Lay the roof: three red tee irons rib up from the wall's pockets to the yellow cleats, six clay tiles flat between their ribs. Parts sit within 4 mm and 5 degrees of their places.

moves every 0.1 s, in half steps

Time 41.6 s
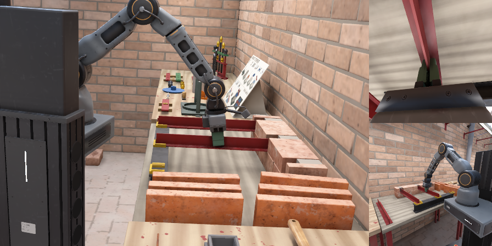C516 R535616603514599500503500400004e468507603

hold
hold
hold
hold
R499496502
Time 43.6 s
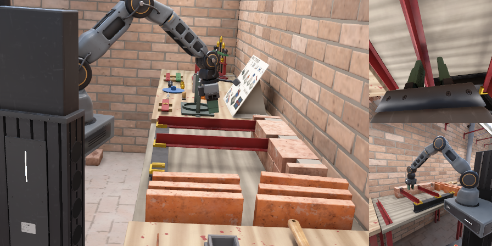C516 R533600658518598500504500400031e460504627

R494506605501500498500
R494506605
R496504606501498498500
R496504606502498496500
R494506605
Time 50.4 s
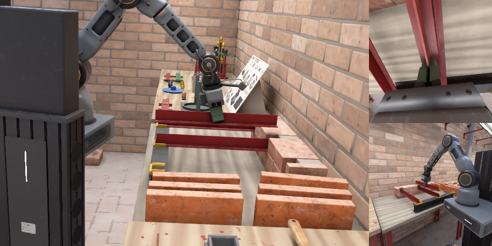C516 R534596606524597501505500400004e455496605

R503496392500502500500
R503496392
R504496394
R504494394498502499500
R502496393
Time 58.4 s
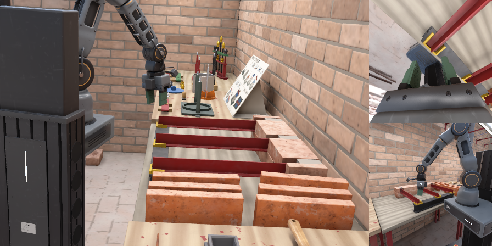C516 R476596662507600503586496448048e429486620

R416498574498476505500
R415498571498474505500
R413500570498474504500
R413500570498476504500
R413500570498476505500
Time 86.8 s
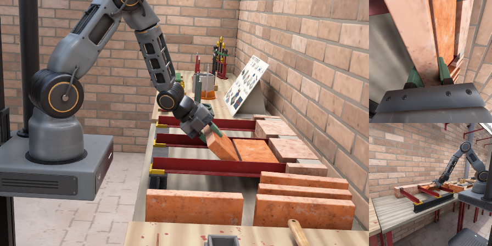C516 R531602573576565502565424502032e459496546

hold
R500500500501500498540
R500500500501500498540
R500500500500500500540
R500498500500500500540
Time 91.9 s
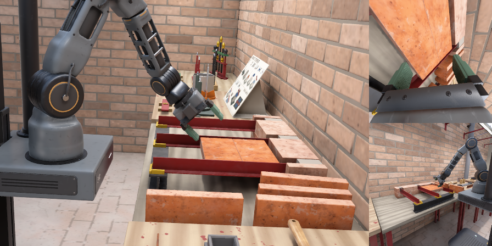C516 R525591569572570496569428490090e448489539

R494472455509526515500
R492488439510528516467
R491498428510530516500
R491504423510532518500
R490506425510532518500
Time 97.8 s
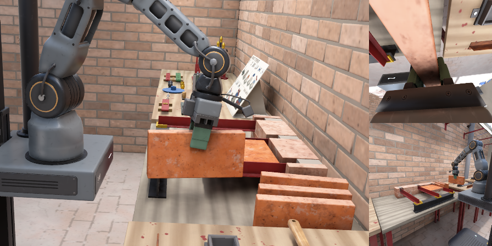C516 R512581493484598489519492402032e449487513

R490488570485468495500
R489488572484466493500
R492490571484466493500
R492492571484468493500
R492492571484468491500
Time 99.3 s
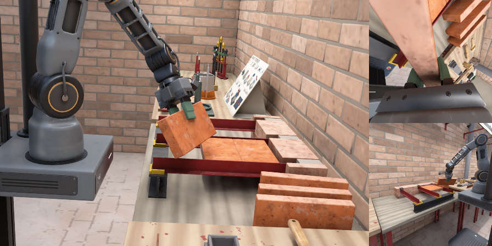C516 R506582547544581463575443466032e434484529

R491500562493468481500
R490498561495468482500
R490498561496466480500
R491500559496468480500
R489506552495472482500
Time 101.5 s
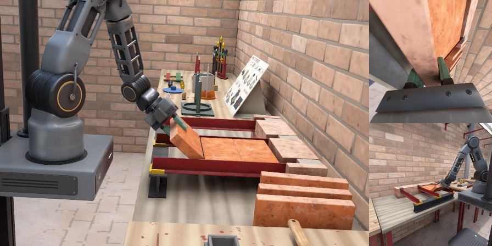C516 R504599572575565485566425502032e444491549

R496512500
R496500500
hold
R498494499499500497500
hold
R500500500499500497540
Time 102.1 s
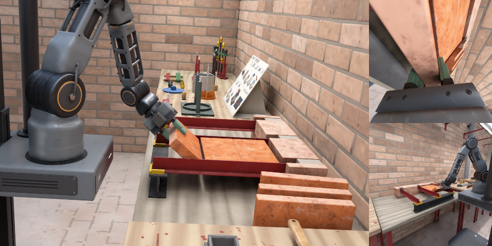C516 R503602572575564485565424503032e445493551

R500500500499500497540
R500500500498500499540
R501500498498500499540
R501500498500500500540
R500500500500500500540
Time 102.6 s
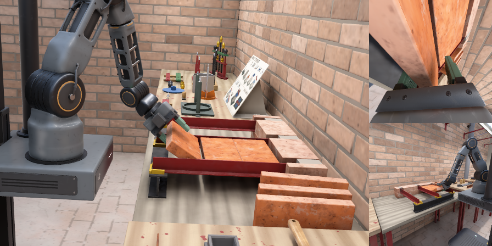C516 R503602572576563485564423502066e445493552

R500498500500500500530
R498498499
R498498499499500502500
hold
R498500499
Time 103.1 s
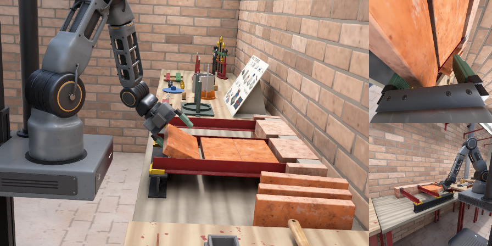C516 R503602572576563485564423503091e446493552

R503506499
R504514500
R509522500
R509526500
R509526500
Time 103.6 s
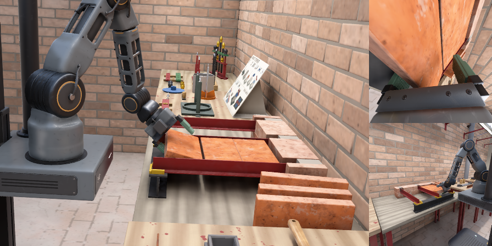C516 R505608572576563485564423503091e449496555

R505518498
R492500499
R478486499
R468484498
R464490497
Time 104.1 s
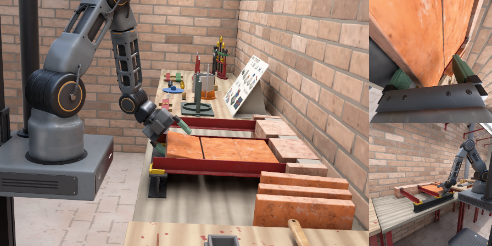C516 R502607572577561484563422502089e448496556

R466498498
R464500497
R470502497
R487502499
hold
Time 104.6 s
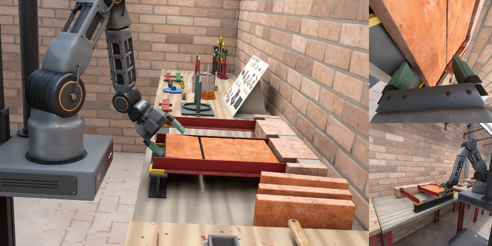C516 R498607572576563484564423503090e445495557

hold
R501488492
R507476485
R514480489
R521492497
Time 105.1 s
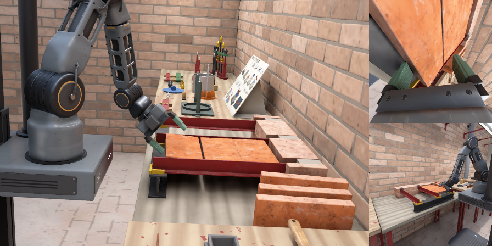C516 R499603570575564485565424503091e444493552

R519498502
hold
hold
R502498501
R491488500
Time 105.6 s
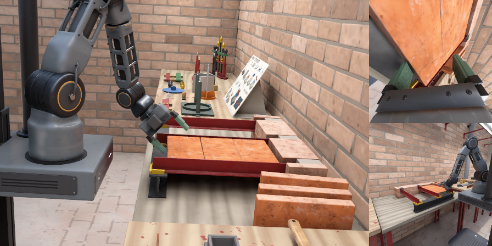C516 R500603570575564485565424503090e445493551

R480480500
R481484498
hold
hold
hold
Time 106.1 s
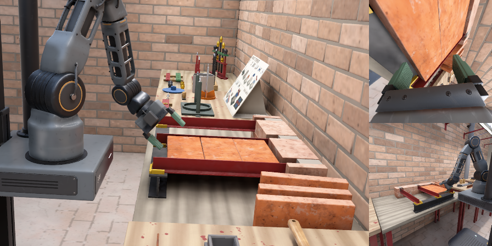C516 R497600569576563485565424503090e441491549

R500482500504506502460
R503460499508512501460
R510444493514518504460
R522440486517524506500
R541454477519528506500
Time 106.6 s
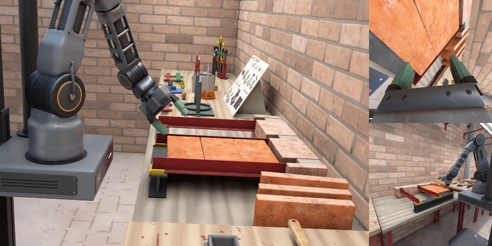C516 R500588567570568480566427484076e436486539

R559474467519528506465
R572492462519528506500
R579502457519530506500
R580506455520530509500
R582506456521528507500
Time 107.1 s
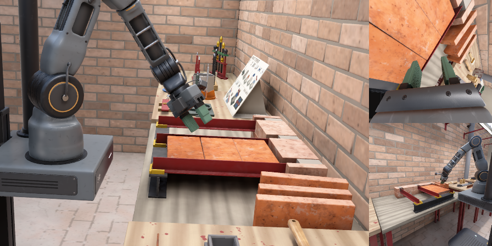C516 R521587556558578476563438453046e443487535

R582506456519528506500
R582506456519528506500
R582506456519530506500
R580506455519530506500
R579506457519528506500
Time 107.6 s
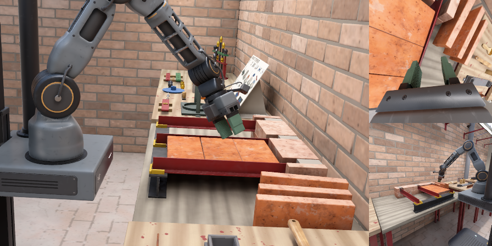C516 R543589544546586477550453427046e457492533

R581506458519528506500
R582506456521528507500
R582506456521528507500
R579506457519530506500
R579506457519530506500
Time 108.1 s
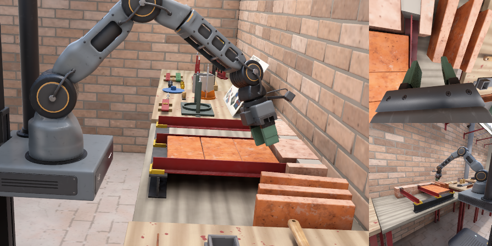C516 R565591532534592483529472409046e473502529

R581506458519528506500
R580506460519528506500
R575510462519528506500
R567518464519528506500
R552534473519528506500
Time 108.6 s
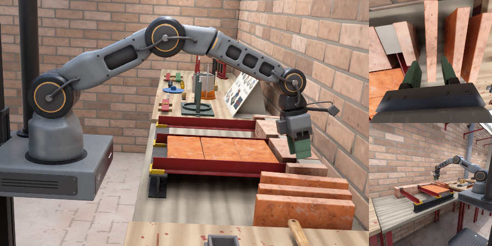C516 R584595522523597493505491400046e490521522

R536546483517526506500
R521544492512520503500
R509534495508512501500
R503518499504506500500
R500506500
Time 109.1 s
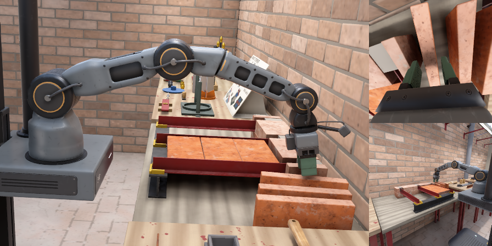C516 R588604520520598498491500400046e496535520

R500502500
R500500500500500500500
hold
hold
hold
R499512502
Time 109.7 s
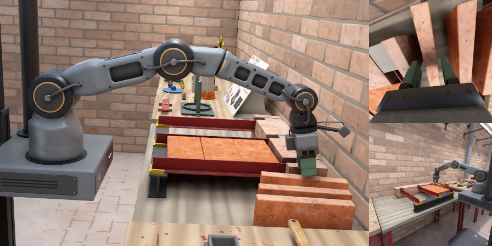C516 R588604520520598498491500400046e496535520

R499526502
R499540502
R500546500
R500542500
R500530500
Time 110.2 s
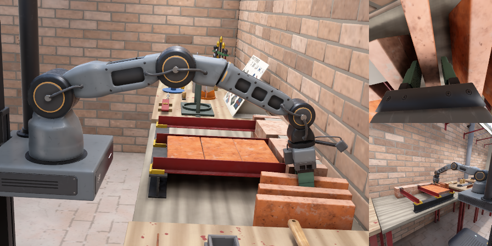C516 R588615520520598498491500400046e497539520

R500516500
R500504500
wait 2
R500500500500500500460
R500500500500500500460
R500500500500500500460
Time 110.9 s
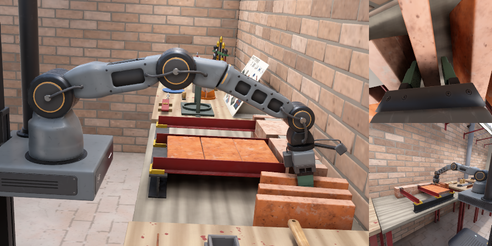C516 R588616520520598498491500400044e498541520

hold
R500500500500500500461
hold
R500496500
R500478500
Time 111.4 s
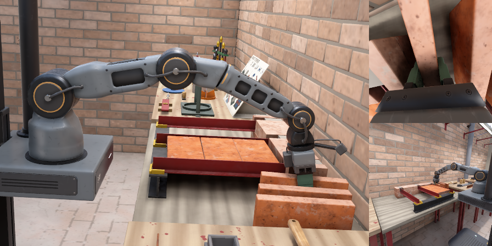C516 R588616520520598498491500400032e498540520

R500454500
R500414500
R500378500
R500370500
R499378502
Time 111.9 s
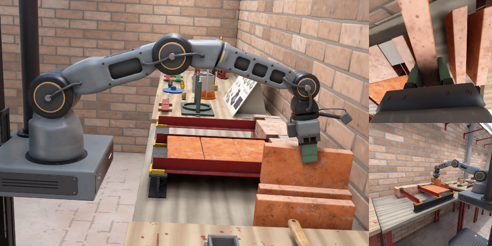C516 R588593521519598498491500400032e495532520

R497402512496496498500
R494422528495490498500
R488452551490480498500
R484476570488472497500
R481488581486468498500
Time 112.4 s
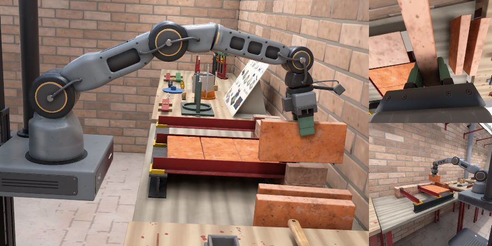C516 R586581533522597494508492401032e491524525

R478488582484468497500
R478488582484466497500
R478490582485466495500
R478490582484468493500
R475490583484468493500
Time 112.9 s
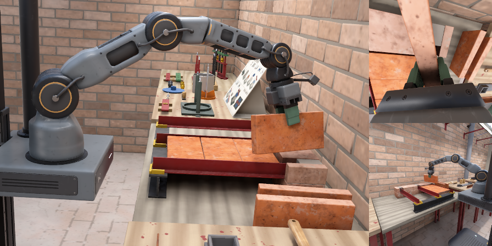C516 R580580555529595487538476411032e486519537

R476490581484468491500
R477492580484468491500
R475492579485468489500
R475492579485468489500
R475494579486466487500
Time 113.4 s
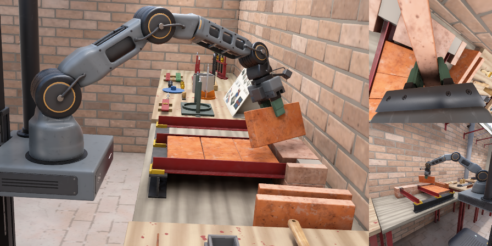C516 R575581577542589485560460431032e480516547

R475492579486466487500
R473492578489468486500
R473494578489468486500
R473496578489468486500
R473496578490466484500
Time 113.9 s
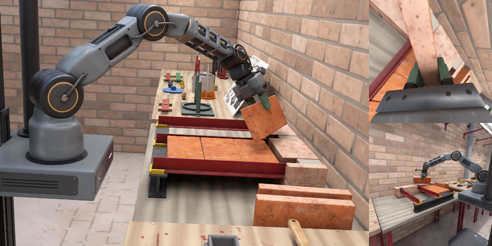C516 R569582599557582492573446457032e475515555

R474494576490466482500
R472494575492468483500
R472496575494468484500
R473496573495466482500
R474494572496466480500
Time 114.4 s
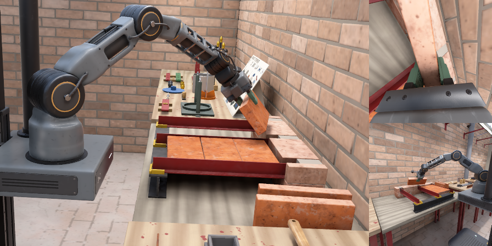C516 R562584620568573509573433485032e470516562

R475496570496468480500
R477502564497472483500
R480508554498476486500
R487516534498486490500
R493520515499494493500
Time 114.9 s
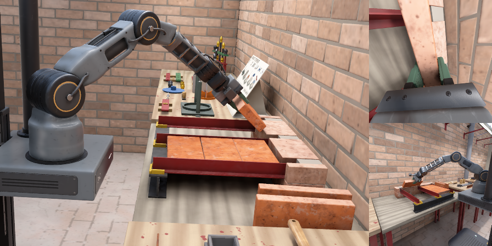C516 R558588635572566522567426502032e468519567

R497514501500498496500
R499500497
hold
hold
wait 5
R498488499
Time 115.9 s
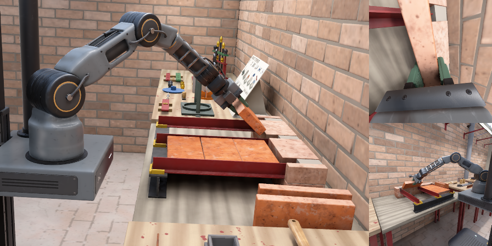C516 R558591635572566522567426503032e469521568

hold
R498488499
hold
hold
R499494497
R497500497502500495500
